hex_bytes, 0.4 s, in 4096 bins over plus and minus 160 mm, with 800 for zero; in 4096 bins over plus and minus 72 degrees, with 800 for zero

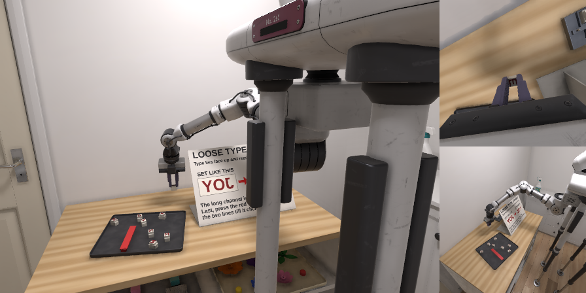R -218 462 1155, -3 98 21, 99 1 11, 18. Base. Camera 1358, -1 25 97, 100 3 0

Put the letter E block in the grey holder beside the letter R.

AD4C9286E740803B7EFFF800800800
